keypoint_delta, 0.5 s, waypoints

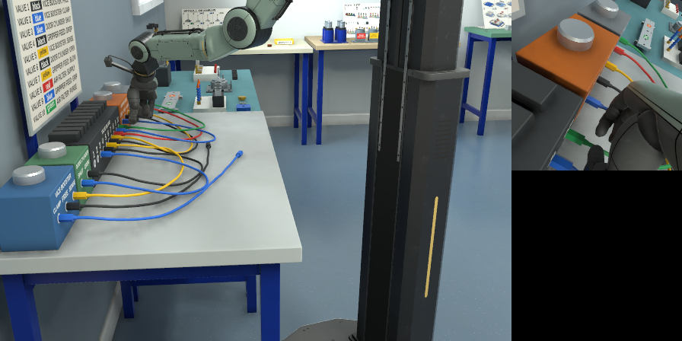R -381 447 1624, -18 96 -23, -5 22 97, 6, tips 22 39 128, 24 74 131, 8 53 89, -14 49 80. Base. Camera 1357, 0 35 94, 100 1 0

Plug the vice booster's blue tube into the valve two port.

R577470459478500516494500528t501495500i500504500m500500500r500500499 B500500500
